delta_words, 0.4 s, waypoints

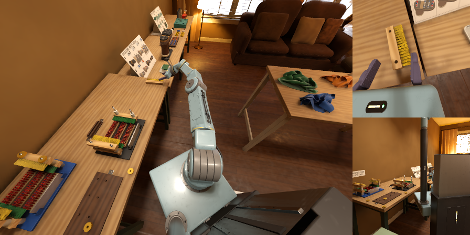R -108 597 890, -82 51 24, 28 1 96, 72. Camera 1466, 0 81 59, 100 0 0

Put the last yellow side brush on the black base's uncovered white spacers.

R left 17 down 51 ccw 1
